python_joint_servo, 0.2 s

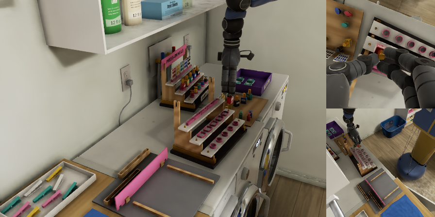R joints 113 39 -120 93 -74 18 37, 828 -292 202, -2 2 -100, -28 96 2, 0, tips 0 -14 176, 15 14 178, -15 3 176. Torso joints 738. Camera 431 815 720, 48 -75 -46, -85 -53 -4
arm.servo_j([1.979, 0.672, -2.090, 1.630, -1.290, 0.319, 0.638])
arm.gripper.move(0.000)
arm.move_thumb(0.000, -0.014, 0.176)
arm.move_index(0.015, 0.014, 0.178)
arm.move_middle(-0.015, 0.003, 0.176)
torso.move(0.738)

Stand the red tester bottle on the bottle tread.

arm.servo_j([1.951, 0.587, -2.055, 1.620, -1.279, 0.329, 0.693])
arm.move_thumb(0.000, -0.011, 0.175)
arm.move_index(0.015, 0.009, 0.176)
arm.move_middle(-0.015, 0.004, 0.176)
